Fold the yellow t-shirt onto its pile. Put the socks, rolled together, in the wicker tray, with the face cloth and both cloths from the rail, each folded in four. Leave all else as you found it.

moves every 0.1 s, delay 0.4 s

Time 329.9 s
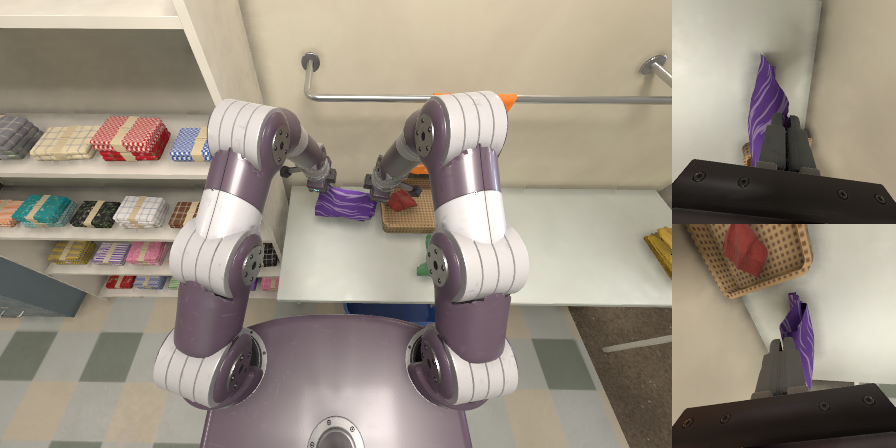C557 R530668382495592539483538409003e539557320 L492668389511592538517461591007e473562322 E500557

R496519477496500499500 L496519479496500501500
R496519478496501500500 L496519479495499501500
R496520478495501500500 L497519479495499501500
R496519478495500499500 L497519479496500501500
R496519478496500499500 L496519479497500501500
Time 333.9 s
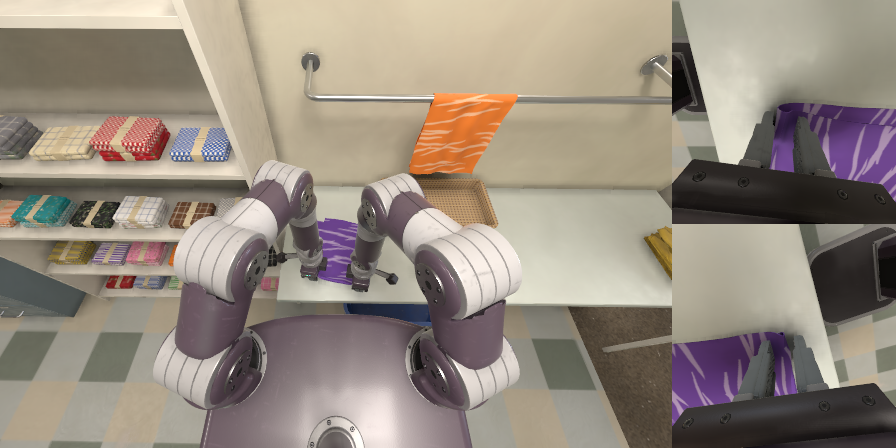C557 R520718328500600502482502402025e525591316 L482719336501600502518498598026e479592324 E500557

R499499494 L499499494
R499499493 L499499494
R499498495 L499498495
R500494496 L499494496
R500488499 L500488498
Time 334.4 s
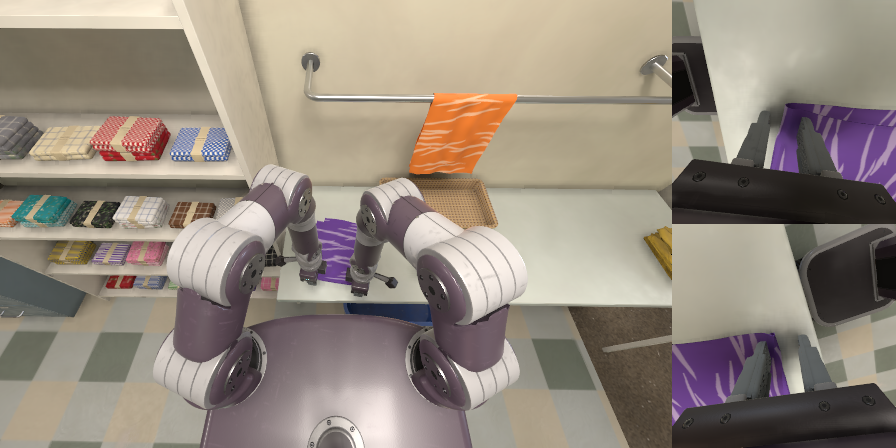C557 R520718325500600502482502402034e524592314 L482719333501600502518498598034e478592322 E500557

R501480501 L500480500
R501477502 L500477502
R501484501 L500484502
hold
hold
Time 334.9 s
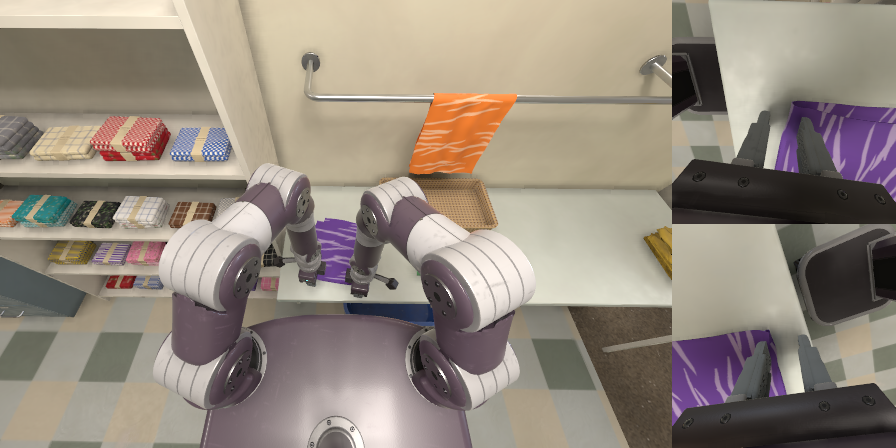C557 R520714324500600502482502402034e524589312 L482715332501600502518498598034e478590320 E500557

R500500499
R500499501 L501498501500499500500
R502496509 L502496510500494500500
R504494519 L503495521500488500500
R506493524 L504495526500485500500
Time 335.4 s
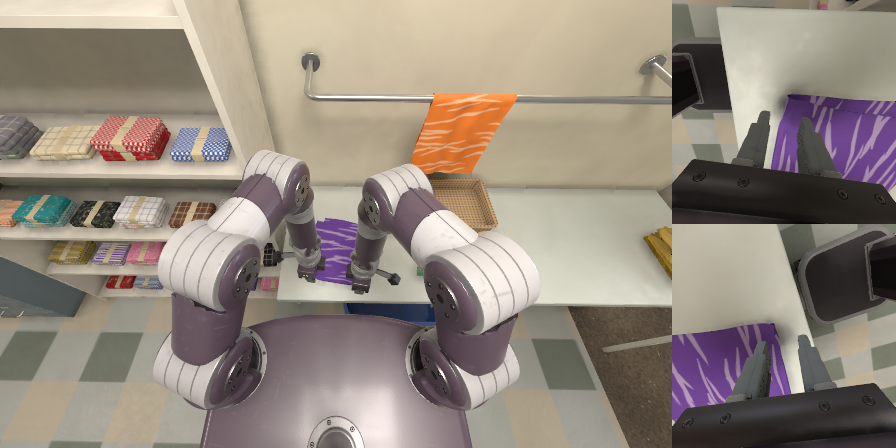C557 R520709325500600502482502402034e525583313 L482710333501600502518498598034e478583321 E500557

R506494524499500499500 L504495527500485500500
R505494523 L505495526500485499500
R505494523 L505495525501486499500
R505494523 L504496524501486500500
R505495523e503498508 L505496524500485500500e500503510
